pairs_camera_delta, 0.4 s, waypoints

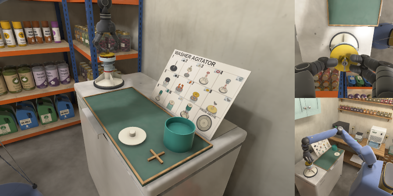R -242 -284 1056, -5 89 46, -86 20 -47, 30, tips 0 -27 159, 15 25 160, -15 26 160. Base. Camera 453, 4 -89 -46

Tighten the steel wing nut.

position x=-19 y=-9 z=-19 grip=+29 thumb thumb_x=+0 thumb_y=-14 thumb_z=+8 index index_x=+0 index_y=+15 index_z=+9 middle middle_x=+0 middle_y=+15 middle_z=+9
